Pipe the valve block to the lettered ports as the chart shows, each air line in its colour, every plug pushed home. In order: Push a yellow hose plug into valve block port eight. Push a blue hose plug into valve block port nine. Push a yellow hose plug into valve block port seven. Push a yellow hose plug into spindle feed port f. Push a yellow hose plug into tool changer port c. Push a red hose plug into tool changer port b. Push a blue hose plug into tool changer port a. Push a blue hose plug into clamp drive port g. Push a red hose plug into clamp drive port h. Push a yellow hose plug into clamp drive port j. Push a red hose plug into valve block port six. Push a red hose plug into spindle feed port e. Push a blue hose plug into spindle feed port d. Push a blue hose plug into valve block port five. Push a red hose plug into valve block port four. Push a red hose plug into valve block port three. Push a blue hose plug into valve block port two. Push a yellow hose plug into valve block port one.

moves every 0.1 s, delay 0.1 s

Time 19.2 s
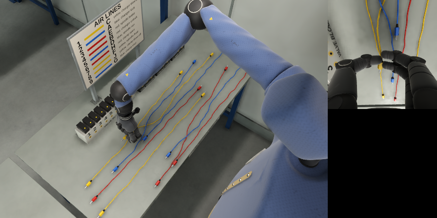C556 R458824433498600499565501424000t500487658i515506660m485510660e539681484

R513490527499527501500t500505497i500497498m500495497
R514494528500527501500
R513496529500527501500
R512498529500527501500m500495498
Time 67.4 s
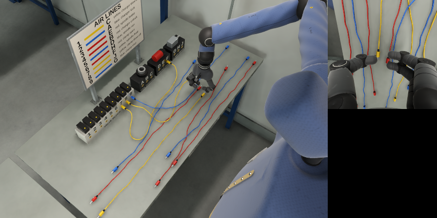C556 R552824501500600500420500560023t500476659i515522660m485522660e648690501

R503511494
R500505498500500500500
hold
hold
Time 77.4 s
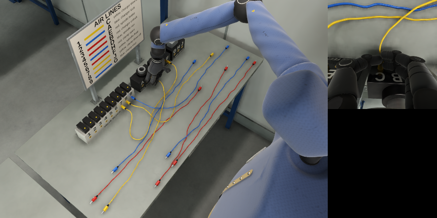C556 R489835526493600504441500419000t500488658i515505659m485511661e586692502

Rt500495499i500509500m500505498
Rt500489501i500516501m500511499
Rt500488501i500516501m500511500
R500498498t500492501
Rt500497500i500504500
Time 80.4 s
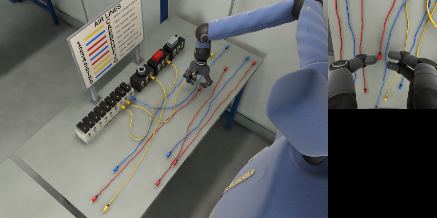C556 R549825509500600500414500551024t500476659i515522660m485522660e645692502

R502508499
hold
hold
R500498498
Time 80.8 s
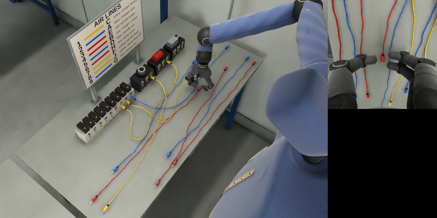C556 R550829509500600500415500552024t500476659i515522660m485522660e645693502

Re497498501
hold
hold
hold
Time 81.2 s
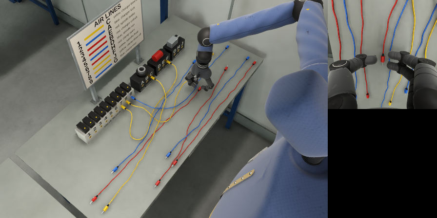C556 R550829509500600500415500552024t500476659i515522660m485522660e645692502

hold
hold
R501506501
R502515503
R503521504501499500500
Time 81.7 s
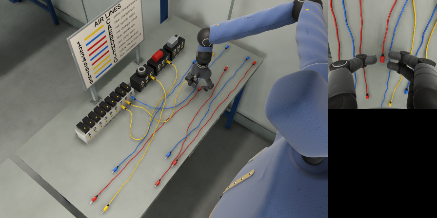C556 R550831510500600500415500552024t500476659i515522660m485522660e644692502

R503522504501498500500
R502519501
R500514499
R500509498
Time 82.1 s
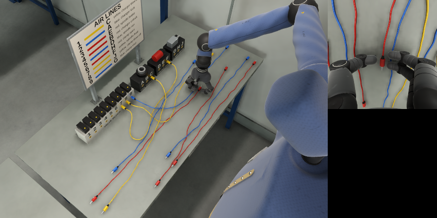C556 R551841512501600500414501551024t500476659i515522660m485522660e641697502

R500504499
R500501499
hold
hold
Rt500506500i500495500m500495500
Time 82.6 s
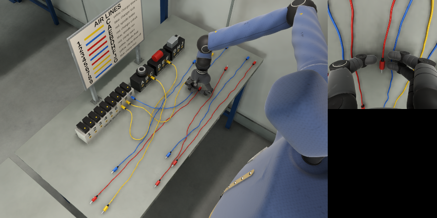C556 R551843512500600500414500551024t500476659i515522660m485522660e641698502

hold
hold
R501499498t500503500i500495500m500495500
Rt500503500
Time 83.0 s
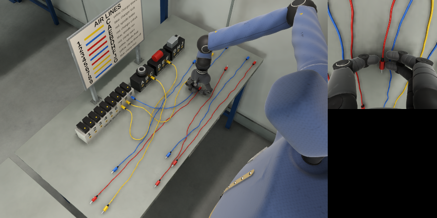C556 R551843512500600500414500551012t500482659i515517660m485517660e641698502

Rt500503500i500495500m500495500
Rt500504500i500495500m500495500
Rt500504500
Rt500499499i500496500m500501500
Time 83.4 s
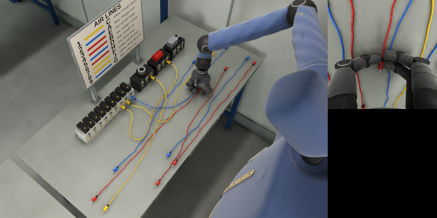C556 R551843512500600500414500551004t500485659i515512660m485513660e641698502

Rt500499499i500495500m500501500
Ri500495500
Ri500495500
Ri500495500
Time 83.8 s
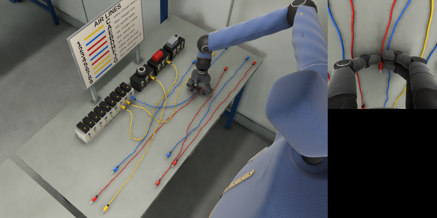C556 R551843512500600500414500551004t500484659i515508660m485513660e641698502

Rt500501500i500500499
Rt500503499i500499499m500498500
Rt500504498m500497499
R500496498
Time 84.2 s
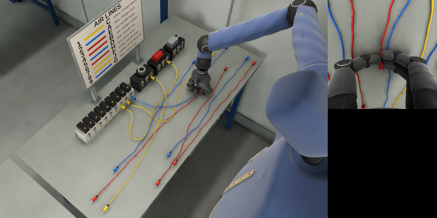C556 R551843511500600500414500551001t500486658i515506659m485513660e641698502

R500493498t500502500m500498500
R499488498t500502500e500493501
R498483497
R497478496500497500500i500498499m500498499
